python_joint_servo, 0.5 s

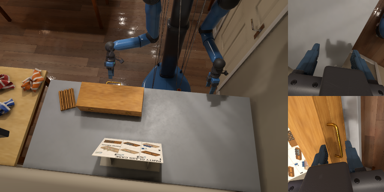R joints 64 -10 110 32 -84 27, 338 -482 964, 59 0 -81, -81 1 -59, 40. L joints 13 -22 124 5 -81 -93, 378 263 963, 38 0 -93, -91 -16 -37, 70. Torso joints 825. Base. Camera 1024 -166 2255, -39 -4 -92, -9 100 0
right.servo_j([1.125, -0.169, 1.915, 0.560, -1.461, 0.476])
right.gripper.move(0.040)
left.servo_j([0.224, -0.378, 2.161, 0.089, -1.406, -1.631])
left.gripper.move(0.070)
torso.move(0.825)
base.move(0.000, 0.000, 0.000)

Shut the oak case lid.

right.servo_j([1.091, -0.083, 2.064, 0.456, -1.715, 0.590])
right.gripper.move(0.060)
